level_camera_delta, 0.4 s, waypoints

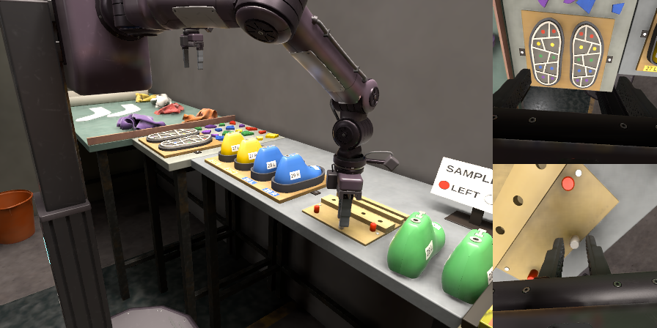R 226 393 688, 0 100 0, -15 0 -99, 27. L -219 102 1426, 0 100 0, 59 0 -81, 110. Base. Camera 430, 0 35 94, 100 0 0

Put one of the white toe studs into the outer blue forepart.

R500504500500500500473 L500500500500500500500 B500500500
